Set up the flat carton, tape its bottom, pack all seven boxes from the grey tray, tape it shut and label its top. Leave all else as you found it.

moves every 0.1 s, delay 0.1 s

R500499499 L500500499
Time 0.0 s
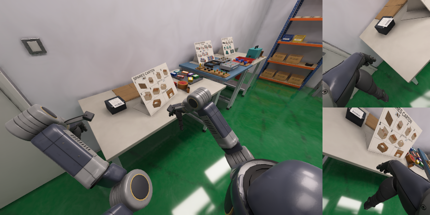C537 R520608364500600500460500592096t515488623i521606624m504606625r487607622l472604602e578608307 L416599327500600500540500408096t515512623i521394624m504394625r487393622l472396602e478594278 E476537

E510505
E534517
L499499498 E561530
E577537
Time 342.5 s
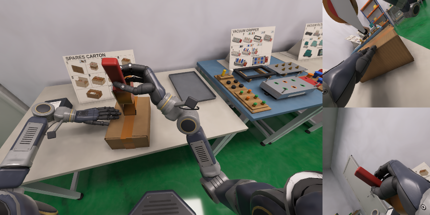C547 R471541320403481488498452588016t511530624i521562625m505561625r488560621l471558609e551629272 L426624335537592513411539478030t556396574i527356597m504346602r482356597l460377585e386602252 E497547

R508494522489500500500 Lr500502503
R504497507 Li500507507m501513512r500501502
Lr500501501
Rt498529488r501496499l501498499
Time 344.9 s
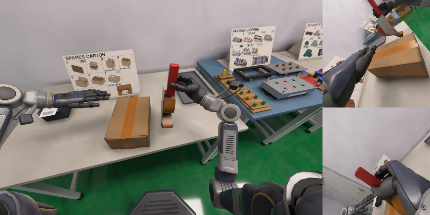C547 R511565347402478497497499600016t512530624i520562625m505561625r487559620l472557609e558631264 L421595335526595517421531448029t556396574i527357597m504347602r482355597l460377585e378589248 E497547

R486523536500503484500 L512471499499483501500e492479494
R482522531500505483500 L512471499498483501500e492477498
R480521525500506483500 L512471499498482501500
R478519519500507483500 L513471500499482501500
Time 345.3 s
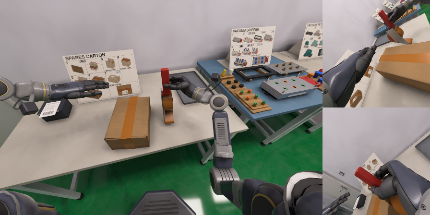C547 R504577362400502502502500600016t512530624i520562625m504561625r487559620l471558609e560628273 L426583336519596520436528428029t556396574i527357597m504347602r482355597l460377585e375580245 E497547

R476517514499508483500t504530488 L511476500499486501500
R476514510498508483500 L506487499
R477512510498509483500 L502496499500498500500
R478512511498509483500i500479493l501500500
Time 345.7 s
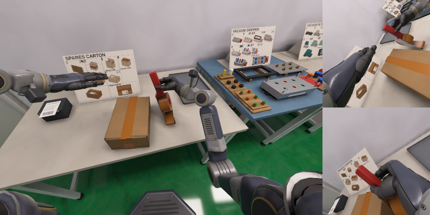C547 R494585369405527512513501599016t515531624i520563626m504561625r487558620l472557609e559625279 L429575336514597522449526418029t556396574i527357597m504347602r482355597l460377585e372570246 E497547

R480513512498509484500 L500500499
R483514513497510485500
R485516515497510485500t500527489i500477491m500494497
R487517516497510485500
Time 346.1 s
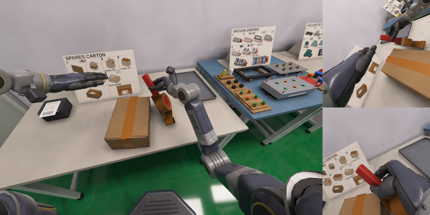C547 R486592376416549523527501596016t517532624i521565627m504562626r487558620l473557609e555621287 L429575336514597522449526418029t556396574i527357597m504347602r482355597l460377585e373570246 E497547

R491518517496511486500
R494518519495512487500
R497520520495512487500e488482518
R499521520495511487500t497527489e488482518
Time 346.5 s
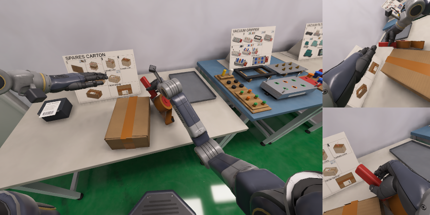C547 R483601384433568531543501590016t518532624i523564627m504561625r487557620l473557609e548615295 L429575336514597522449526418029t556396574i527357597m504347602r482355597l460377585e373570246 E497547

R502522520494511487500
R503522520494512488500
R507521520494512489500
R513522519493512489500t496527489
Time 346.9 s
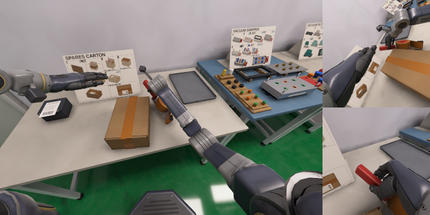C547 R484612394453582533558501581016t518531624i523564627m504561625r488557619l473557609e542606302 L429575336514597522449526418029t556396574i527357597m504347602r482355597l460377585e373570246 E497547

R518523517492511489500
R519526515492509489500
R515525510492506489500
R505520504494502492500t495527489
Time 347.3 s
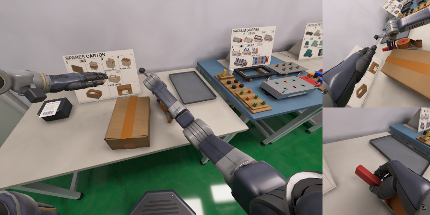C547 R492624401472592527570500571016t517531624i523564626m504560625r488557619l473557609e536597307 L429575336514597522449526418029t556396574i527357597m504347602r482355597l460377585e373570246 E497547

R494513501496500495500
R488510499497500496500
R489505499498499497500
R494502499
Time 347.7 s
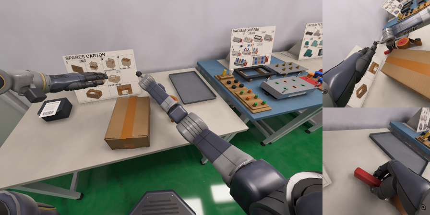C547 R489630401481596520571500571016t514529624i523561626m504560624r487558620l473557609e528590309 L429575336514597522449526418029t556396574i527357597m504347602r482355597l460377585e373570246 E497547

Rt500530488i497482492m501496499r501498499l499500500
hold
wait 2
Rt502529489l500499500
R503498499
